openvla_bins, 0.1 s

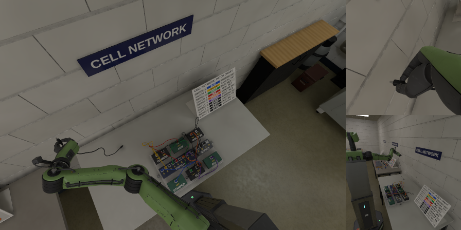R -511 126 744, -79 -18 59, 58 -53 62, 0, tips 17 37 124, 16 59 125, 7 45 64, -10 42 56. Base. Camera 2116, 2 -42 -91

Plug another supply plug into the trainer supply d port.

124 127 121 128 122 126 0 128 128 128 128 128 128 128 128 128 128 128 128 128 128 128
